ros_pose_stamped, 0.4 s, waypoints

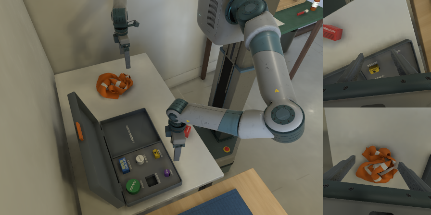R 501 -193 168, 0 0 -100, -1 100 0, 128. L 433 412 95, 0 0 -100, 22 97 0, 80. Base. Camera 680 922 1005, -22 -63 -75, -94 33 1
right_pose: {position: {x: 0.5012, y: -0.1925, z: 0.1679}, orientation: {x: -0.004, y: 1.000, z: -0.002, w: 0.001}}
right_gripper: {position: 0.1280}
left_pose: {position: {x: 0.4327, y: 0.4117, z: 0.0946}, orientation: {x: 0.112, y: 0.994, z: 0.001, w: 0.002}}
left_gripper: {position: 0.0803}
base: {forward: 0.0000, left: 0.0000, turn_left: 0.000}

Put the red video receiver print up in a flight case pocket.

right_pose: {position: {x: 0.5013, y: -0.1928, z: 0.1678}, orientation: {x: -0.004, y: 1.000, z: -0.002, w: 0.001}}
left_pose: {position: {x: 0.3218, y: 0.2892, z: 0.0778}, orientation: {x: 0.359, y: 0.933, z: -0.001, w: 0.000}}
base: {forward: -0.0001, left: 0.0000, turn_left: 0.000}
